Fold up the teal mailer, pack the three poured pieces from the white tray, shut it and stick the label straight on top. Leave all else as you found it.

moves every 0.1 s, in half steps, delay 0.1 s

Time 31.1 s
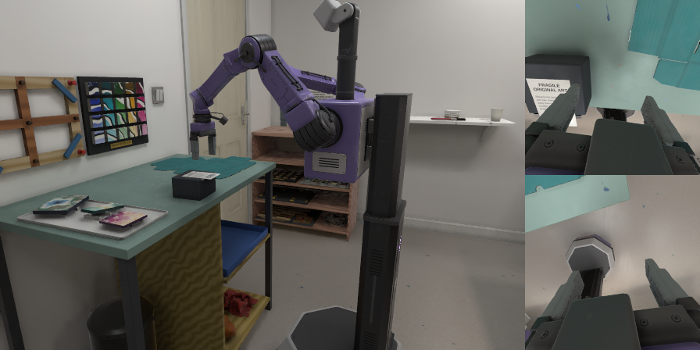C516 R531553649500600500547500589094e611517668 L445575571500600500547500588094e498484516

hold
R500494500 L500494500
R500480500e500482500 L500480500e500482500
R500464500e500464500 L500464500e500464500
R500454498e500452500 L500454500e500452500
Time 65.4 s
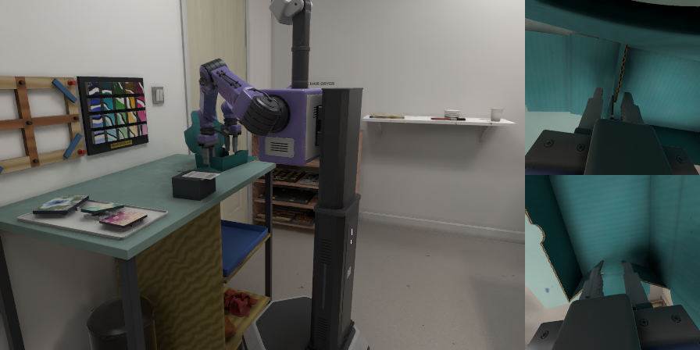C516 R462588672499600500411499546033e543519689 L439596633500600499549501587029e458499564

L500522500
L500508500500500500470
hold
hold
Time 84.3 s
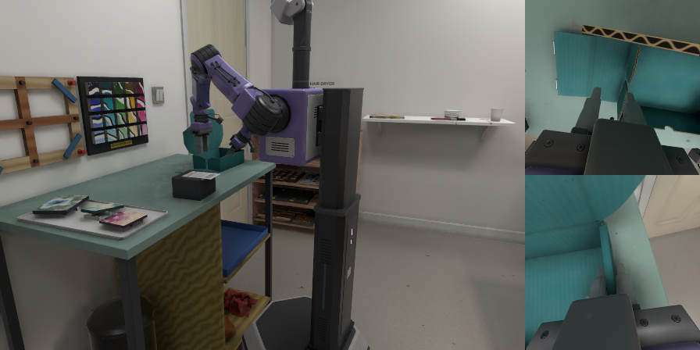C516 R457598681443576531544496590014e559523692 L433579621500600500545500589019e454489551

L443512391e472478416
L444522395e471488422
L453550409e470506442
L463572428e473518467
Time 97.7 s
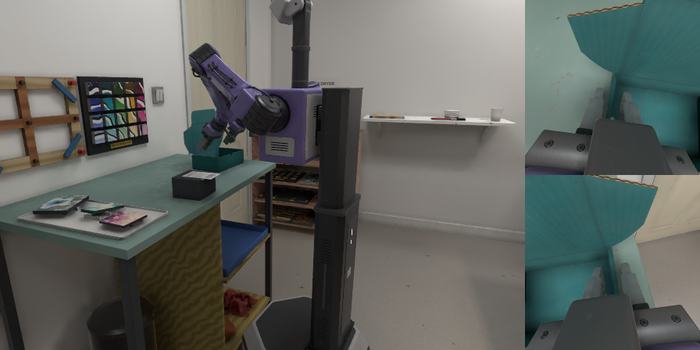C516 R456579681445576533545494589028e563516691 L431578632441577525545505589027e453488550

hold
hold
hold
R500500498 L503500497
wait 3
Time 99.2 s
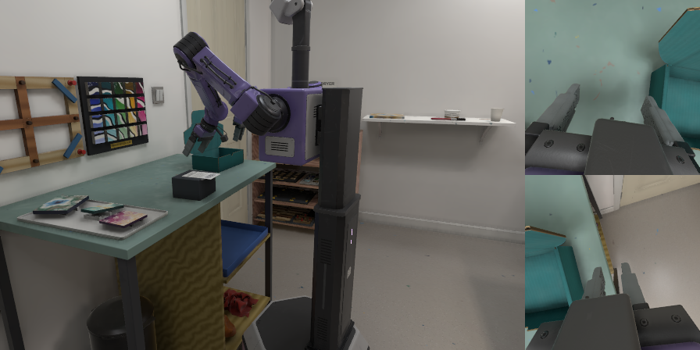C516 R469579703476596516547497588028e565515691 L426578604449583522545504589094e447482528

R553498594473506457500 L477500374493498486500e493508369
R535498561482504471500 L477500374493498484500e502516365
R517496526493502486500 L477500374493498484500e511526361
R505498505 L480498372493498486500e519538361
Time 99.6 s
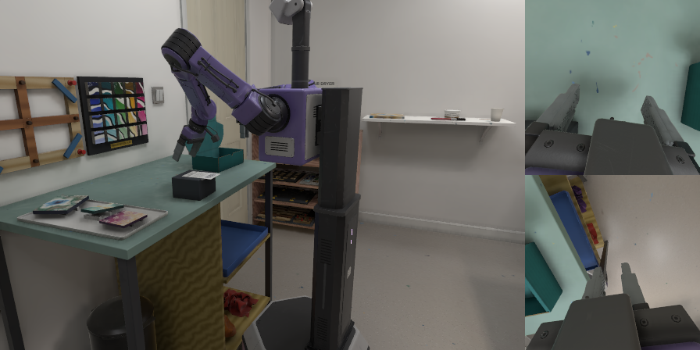C516 R477578718499600501549500587028e557514691 L422578581457589518544503590094e445484503

L480498372493498486500e527552361
R500500500 L480498372493498486500e537570361
R500500500500500500500 L478500378493498486500e538610359
L481502391493498486500e536638377
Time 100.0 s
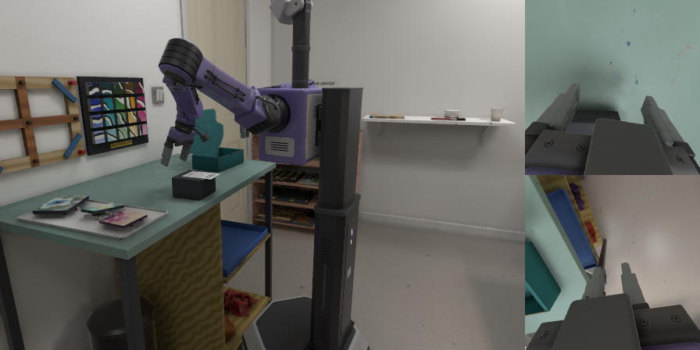C516 R477578718500600501549499587028e556513690 L418577557465593515544502590094e450493475

R500500500 L484502406494498488500e534658405
L486502417494498490500e533684434
L486500417494498490500e539706462
L484502408492498490500e550676478
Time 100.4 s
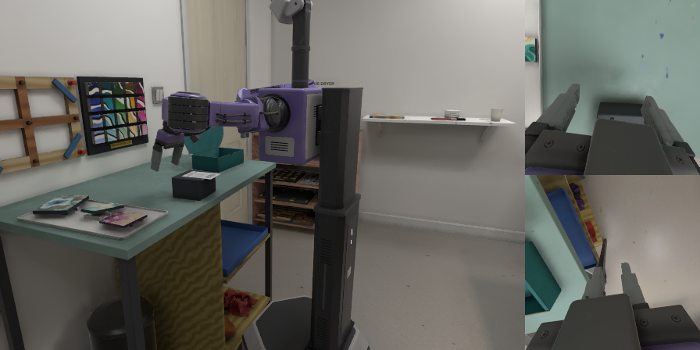C516 R477578718500600501549499587028e556513690 L415577540472595513543501590094e457523455

L481502391492498488500e561614483
L480502379490498488500e564566482
L480500372491498486500
L478500370491498486500
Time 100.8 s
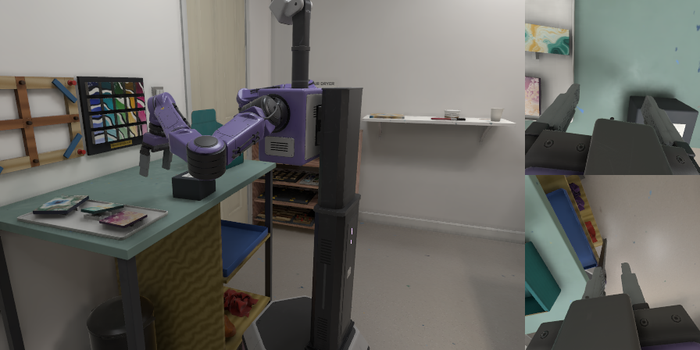C516 R477578718500600501549499587028e556514690 L411577520479597509543501590094e467550451

L478500372493498484500
L476500372491498486500e528512494
L478500372491498486500e522502493
L478502372491498486500e517488489
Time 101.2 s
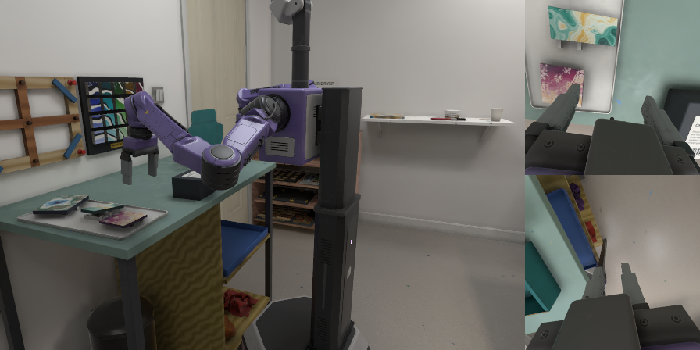C516 R477578718500600501549499587028e556514690 L407577497489599505542500591094e476555449

L480516381493498486500
L482542398493498486500
L487554423492498488500
L493538457
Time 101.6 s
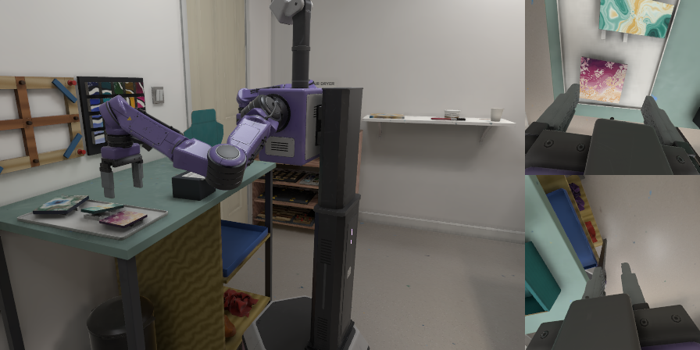C516 R477578718500600501549499587028e556514690 L403582476498600502541499591094e478555448

hold
hold
L500500500500500500500
hold
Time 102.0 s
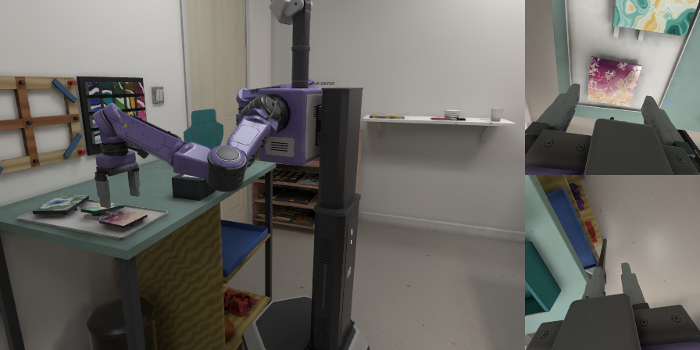C516 R477578718500600501549499587028e556514690 L403585473500600500541500591094e479556448

hold
hold
L502530500e510508500
L504558499500498500500e516518504
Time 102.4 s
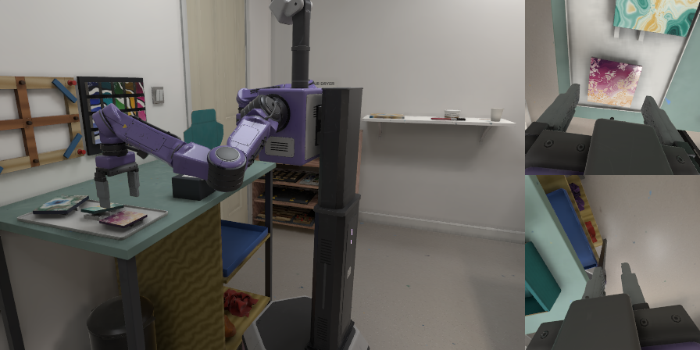C516 R477578718500600501549499587028e556514690 L402586473500600500541500591094e479556448

L505566497e517526506
L502550498e513524507
L500534500e505518507
L500526500e505514505
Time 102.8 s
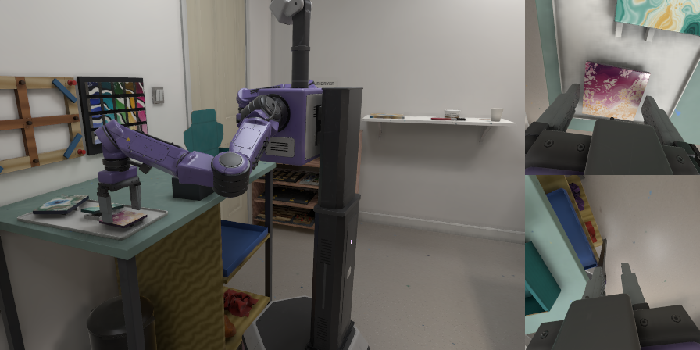C516 R477578718500600501549499587028e556514690 L403596473500600500540500592094e481560449

L500514500e503508503
Le502504502
hold
hold
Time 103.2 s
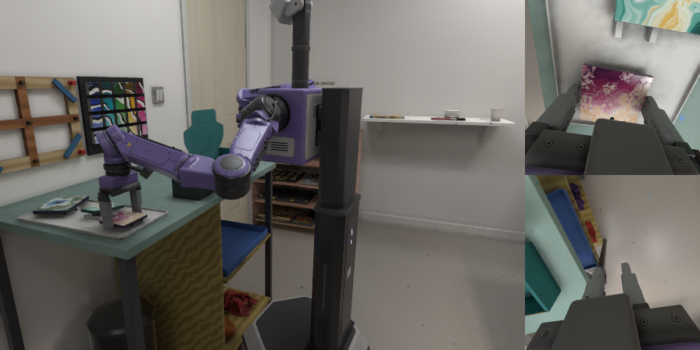C516 R477578718500600501549499587028e556513690 L403599473500600500540500592094e482562450

R500500500
L502500500500500500489
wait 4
L500500500500500500490
hold
hold
L500454500
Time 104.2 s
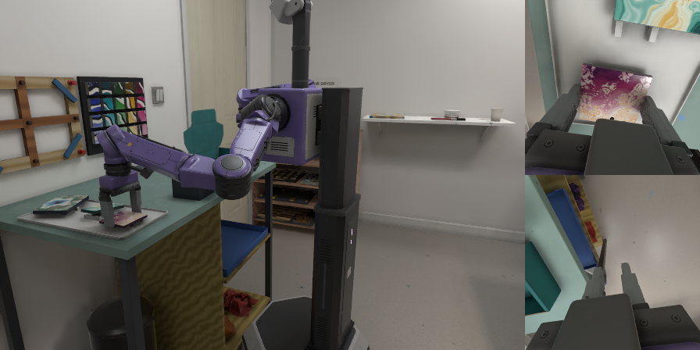C516 R477578718500600501549499587028e556513690 L403599473500600500540500592089e482562450

L501408504e481452483
L504384526
L513396552
L519432586498502498500
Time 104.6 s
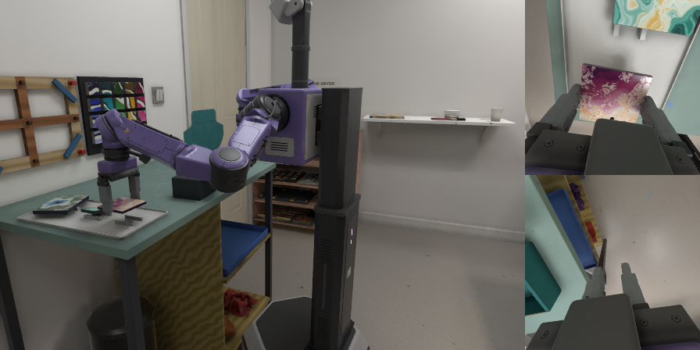C516 R477578718500600501549499587028e556513690 L403586474499600500540500592089e480555448

L526466610
L530490624500502498500
L531500628502502500500e459468509
L531502628e449464515
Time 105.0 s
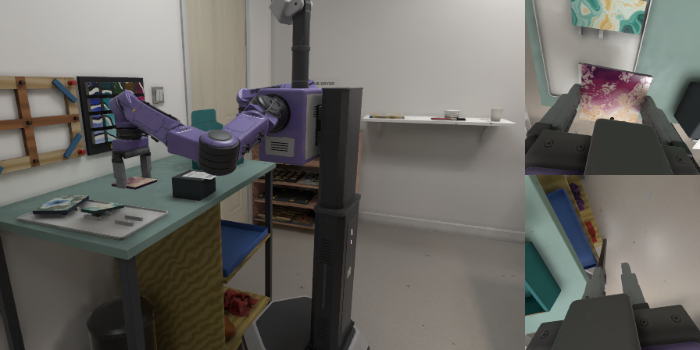C516 R477578718500600501549499587028e556513690 L408577492500600499541501591089e474545447

L533502628
L532502630
L530502630
L530502630502502500500
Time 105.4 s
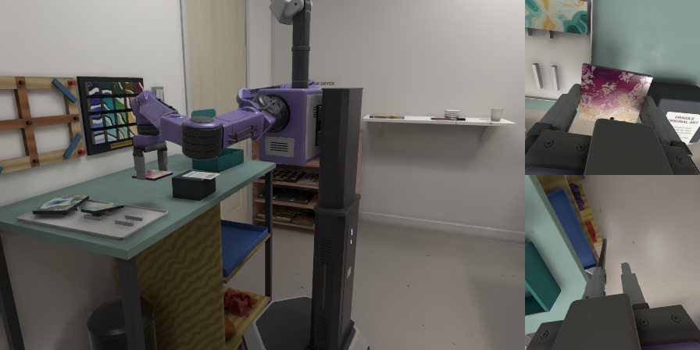C516 R477578718500600501549499587028e556514690 L414578516500600499541501591089e463536450

L531502628
L533502628
L531502628
L530502630
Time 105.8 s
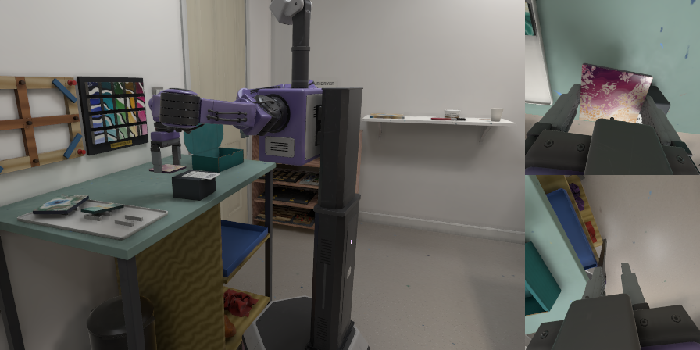C516 R477578718500600501549499587028e556514690 L419579540500600499542501591089e449519462

L530502630502502500500e442438614
L530502630e450450620
L533502628e460462624
L531502628e469470626
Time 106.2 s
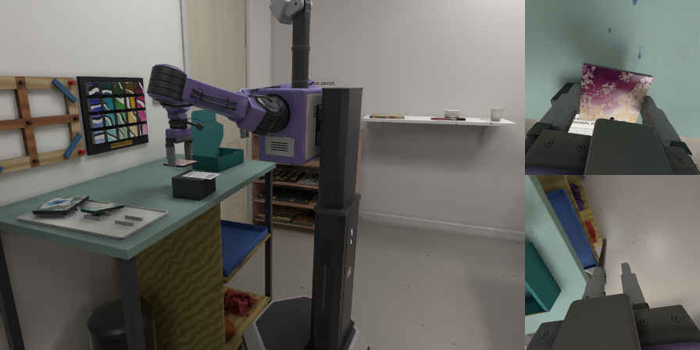C516 R477578718500600501549499587028e556513690 L425579564500600499543501590089e438506483

L530502630e478478626
L530502630502502498500e487486628
L530502630e496494628
L532502630502502500500e504500626
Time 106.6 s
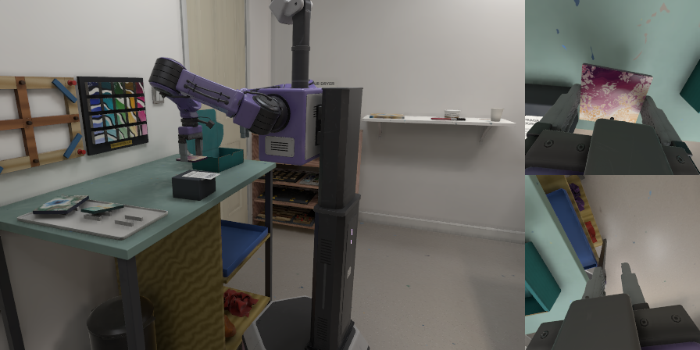C516 R477578718500600501549499587028e556513690 L431580588500600499543501590089e433501508

L530502630e513506624
L531502628e522512622
L531502628e529520619
L530502630e539526619
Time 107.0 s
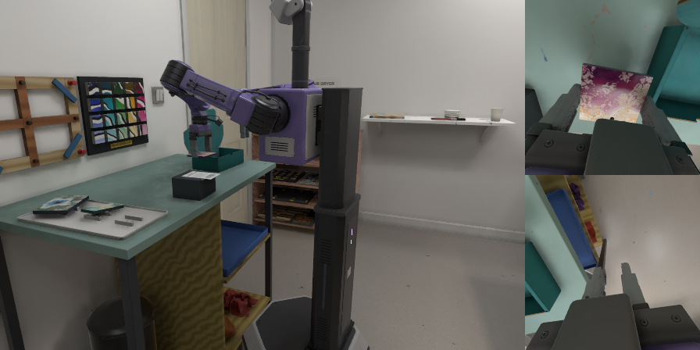C516 R477578718500600501549499587028e556514690 L436581612500600499544501590089e435502532

L530502630502502500500e547534617
L530502630e560542618
L528500621e568546610
L520500582
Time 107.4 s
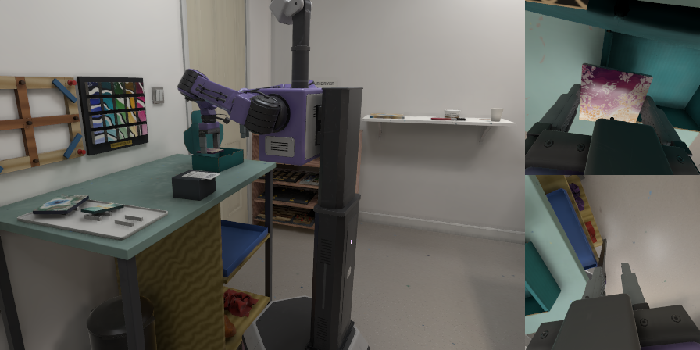C516 R477578718500600501549499587028e556513690 L442581636501600499544501590089e444509554

hold
L500498508
hold
hold
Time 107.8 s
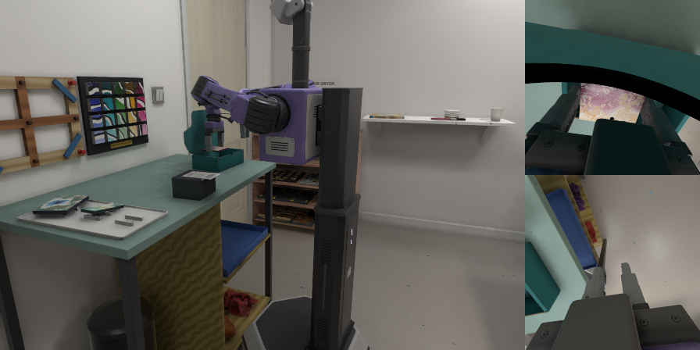C516 R477578718500600501549499587028e556514690 L445581646500600499545501590089e451513564

L498530502502502500500
L495560503
L494578501502502500500
L496574501
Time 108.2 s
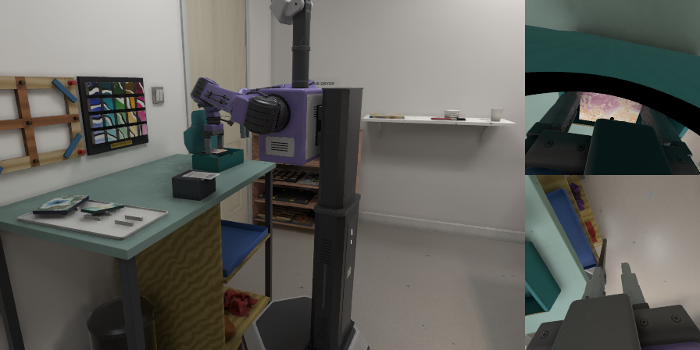C516 R477578718500600501549499587028e556514690 L445587646500600500545500589089e450515564

L500562500e497536503
L502546500
L500534500
L500526500
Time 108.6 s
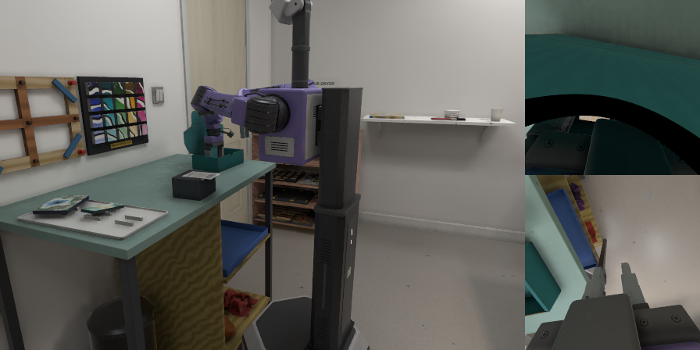C516 R477578718500600501549499587028e556513690 L444599647500600501546499589089e450522565

hold
L500504498
hold
hold
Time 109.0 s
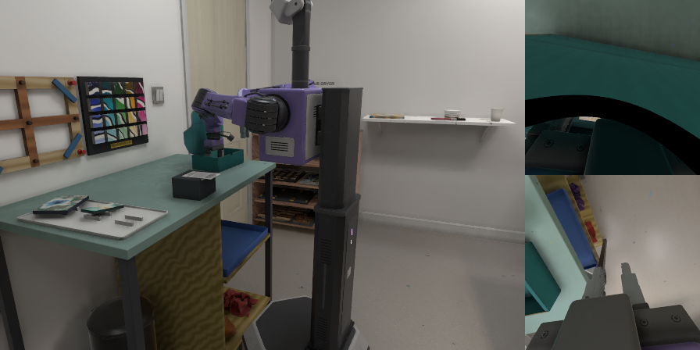C516 R477578718500600501549499587028e556513690 L444602646500600500546500589089e450524566

hold
L500502500500500500510
hold
hold
hold
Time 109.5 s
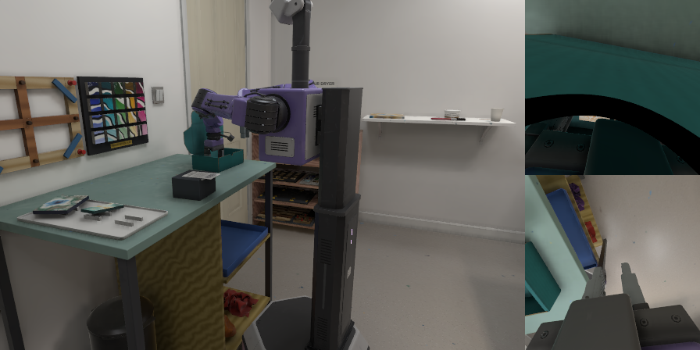C516 R477578718500600501549499587028e556513690 L444602646500600500546500589094e450524566

L500494500
L500482500
L500456500
L500424500
L498398498e497450485
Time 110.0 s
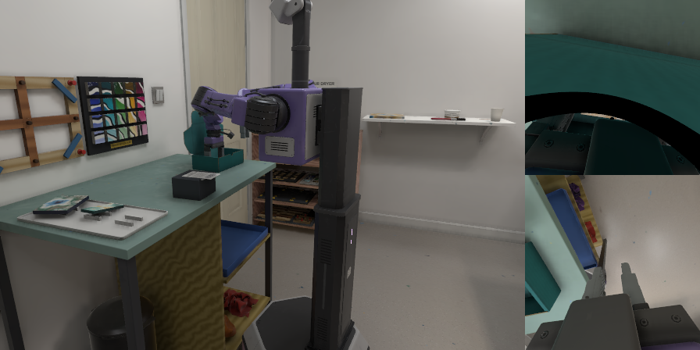C516 R477578718500600501549499587028e556513690 L444597647500600501546500589094e450522565

L500388498e500450484
L500410498
L500450500
L500484500
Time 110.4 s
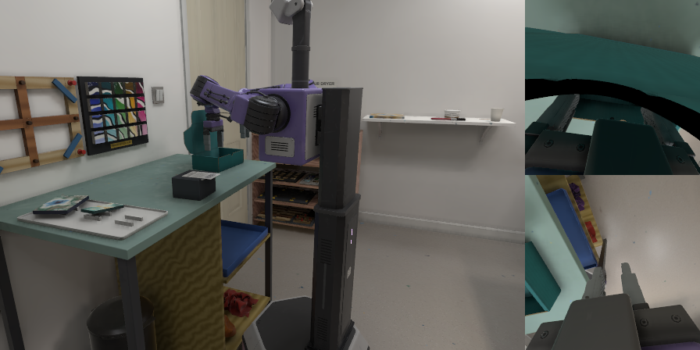C516 R477578718500600501549499587028e556513690 L444579646500600501546500589094e450513563

hold
hold
hold
B499500498
B497500493
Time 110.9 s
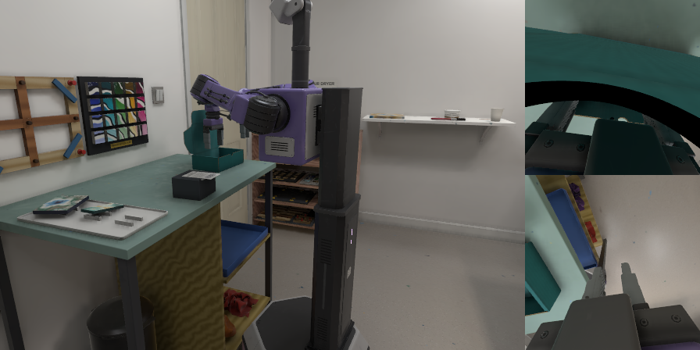C516 R477578718500600501549499587028e556513690 L444578646500600500546500589094e450512563

B493500484
B489500475
R506498499 B484500466
R506498499 B481501459
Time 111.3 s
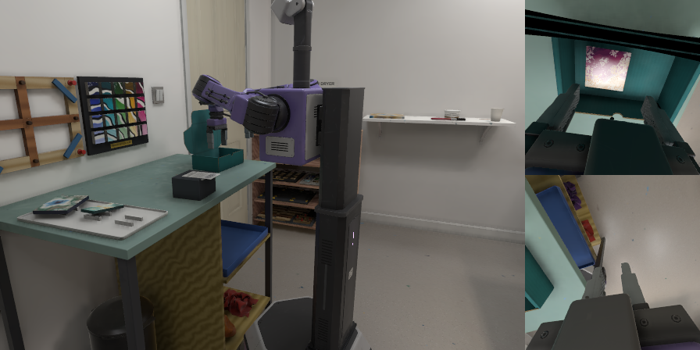C516 R486578720501600501553499585028e564513688 L450579649500600500550500587094e453512566

L504498501 B478501451
B475501445
R502500500 L502500500 B472501439
B469502433
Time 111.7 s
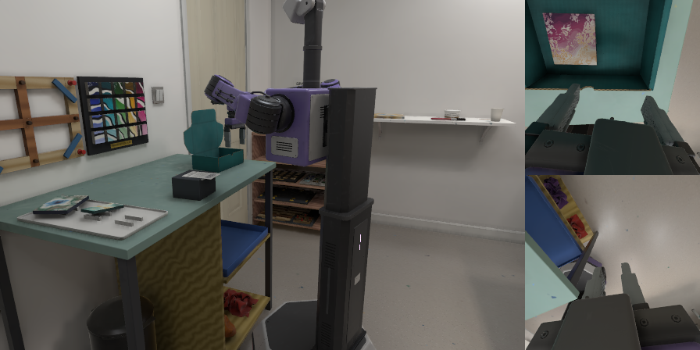C516 R517578721501600501565499576028e590514679 L472578657500600500561500579094e463512574

B467502427
B465502424
L502498498 B464503421
R500498498 B463503417
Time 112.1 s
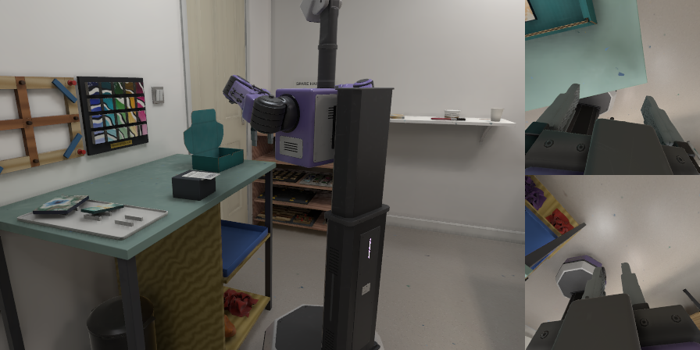C516 R564578716501600501579499561028e626514659 L506578662500600500577500564094e480512583

B463503417
B462503418
B462503417
B463503418
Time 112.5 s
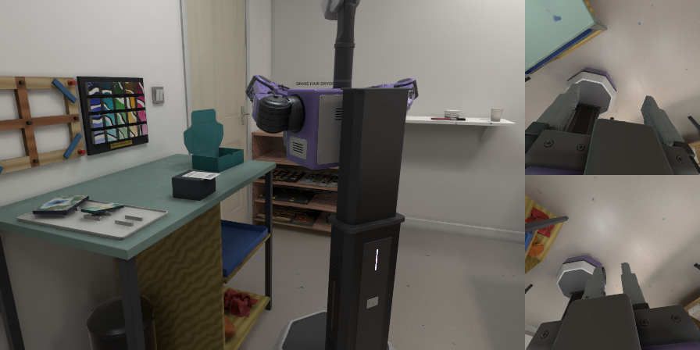C516 R616579697501600501592499540028e662514627 L546578659500600500590500543094e501512589

B464503420
B465503424
B467503428
R496498499 B469503433
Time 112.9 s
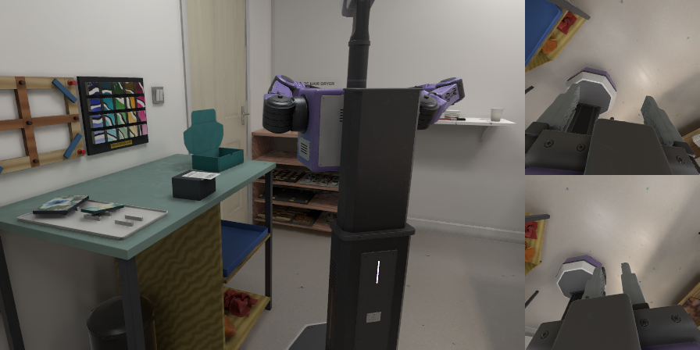C516 R660578666501600500599499516028e687514587 L583578647500600500598500521094e522512589

B471502439
B474502446
L496500501 B478502452
R497500503 B482502458
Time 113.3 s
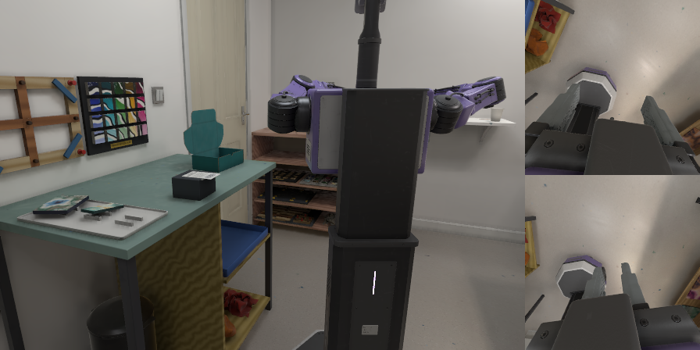C516 R688578635501600500600499498028e701514553 L609578630500600501600500502094e539512586

B485501466
B488501474
R497500503 L497500503 B492501481
B496501489
